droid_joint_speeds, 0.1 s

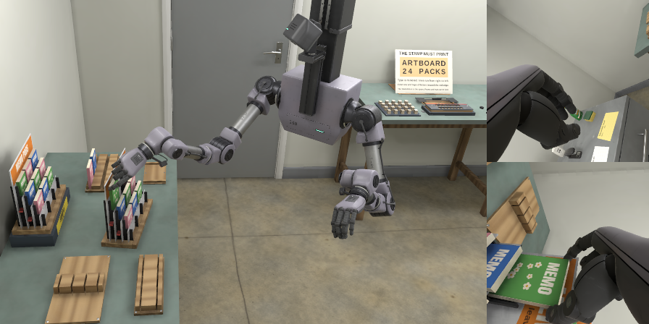R joints 52 7 67 -10 -56 -46, 772 -413 248, 43 -66 -61, 88 46 11, 47, tips 16 4 124, 24 88 126, 5 44 65, -12 42 57, -28 39 52. L joints 9 26 131 11 -69 0, 539 355 228, 55 22 -80, -83 24 -50, 14, tips 15 -32 124, 22 -62 125, 5 -61 125, -12 -62 122, -31 -63 110. Torso joints 397. Base. Camera 1784 710 1189, -75 -44 -50, -54 84 6

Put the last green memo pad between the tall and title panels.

[-0.01, 0.00, 0.01, 0.00, -0.01, 0.00, 0.66, 0.000, 0.000, 0.000, 0.000, 0.000, 0.000, 0.000, 0.000, 0.000, 0.000, 0.000, 0.000, 0.000, 0.000, 0.000, -0.01, 0.01, 0.00, 0.00, 0.00, 0.01, 0.85, 0.000, 0.000, 0.000, 0.000, 0.000, 0.000, 0.000, 0.000, 0.000, 0.000, 0.000, 0.000, 0.000, 0.000, 0.000, 0.000, 0.000, 0.000, 0.00]
